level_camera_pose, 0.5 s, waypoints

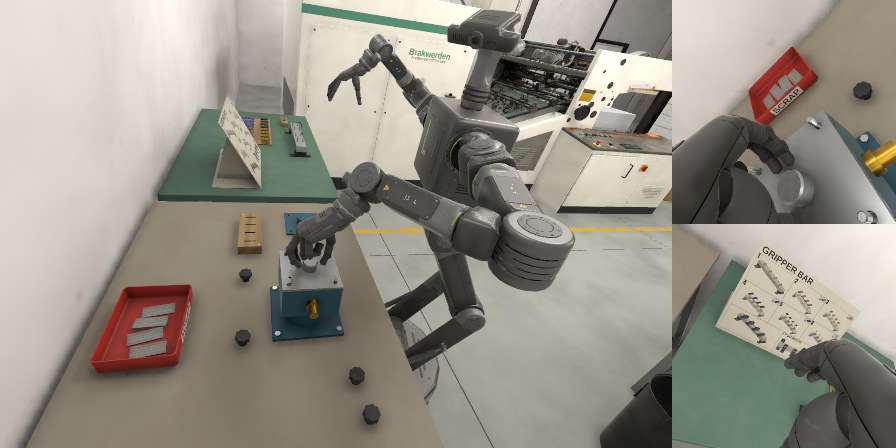R 72 275 1329, 0 100 0, -100 0 2, 96, tips 15 -12 123, 21 106 124, 4 106 125, -13 107 122, -28 104 102. L 5 471 568, 0 99 -11, 98 2 21, 42, tips 15 -19 124, 24 -75 126, 7 -75 125, -10 -41 65, -21 -39 59. Base. Camera 641, 7 54 84, 99 -13 0
R518569582500600500400500502096t500500500i500500500m500500500r500500500l500500500 L501618392500599489598502521042t500500500i500500500m500500500r500500500l500500500 B500500500

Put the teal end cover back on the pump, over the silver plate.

L500609405500600492598502521060t500509500i500491500m500491500r500501501l500500499
